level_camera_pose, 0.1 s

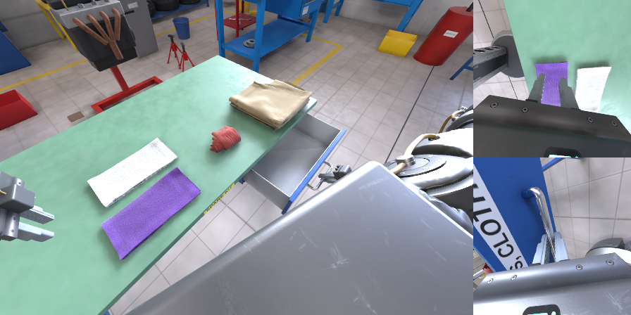R 379 694 395, -53 70 48, 52 72 -46, 12. L -376 364 97, 0 100 0, -50 0 87, 28. Base. Head -30 54. Camera 1365, 0 81 59, 100 0 0
R595673349447570548552572454012 L406591274500600500450500587028 B500500500 E500500

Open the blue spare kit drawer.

R599673345447571547552571453000
